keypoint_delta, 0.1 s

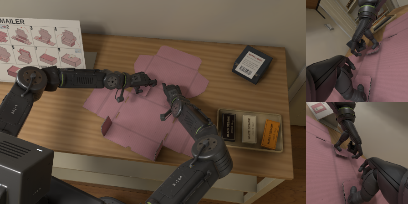R -11 1124 598, -10 95 28, -31 -30 90, 28, tips 13 12 90, 13 68 91, 5 37 62, -8 33 56, -18 32 50. L -94 1125 639, 28 96 9, -91 29 -28, 28, tips 13 -11 90, 13 -68 91, 5 -36 62, -8 -33 56, -17 -33 50. Base. Camera 1140, -6 89 45, 100 6 0

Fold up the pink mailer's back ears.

R500503500501501495498498503t500500500i499500500m500500500r500500499l500500501 L501503500495501499503498501t501501500i499500500m500500500l500500500 B500500500
